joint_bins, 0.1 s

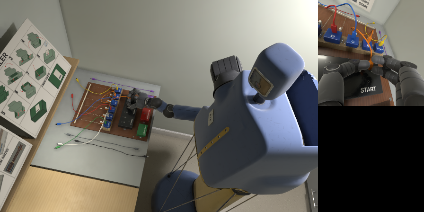R joints -30 5 13 120 23 -38 72, 495 -547 77, 67 -52 -54, -33 -85 41, 3, tips 0 -14 158, 15 10 159, -15 13 161. Torso joints 933. Base. Camera 511 478 1557, -13 -54 -83, -99 5 12

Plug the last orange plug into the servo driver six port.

135 131 126 130 136 99 111 0 128 128 128 128 128 128 128 128 128 128 128 128 128
